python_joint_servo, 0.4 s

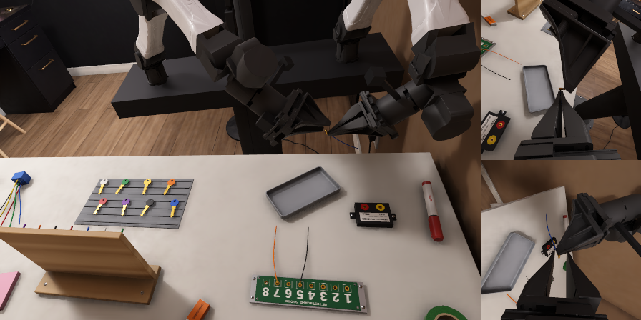R joints 41 44 75 12 69 77, 451 171 156, 29 74 -61, 30 53 79, 20. L joints -8 38 90 66 38 100, 461 192 142, -5 -80 -60, -90 -23 37, 1. Camera 933 93 561, -69 -14 -71, -5 99 -16
right.servo_j([0.711, 0.763, 1.310, 0.211, 1.196, 1.348])
right.gripper.move(0.020)
left.servo_j([-0.135, 0.660, 1.575, 1.155, 0.669, 1.743])
left.gripper.move(0.001)

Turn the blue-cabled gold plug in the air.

right.servo_j([0.713, 0.787, 1.284, 0.211, 1.199, 1.351])
left.gripper.move(0.000)
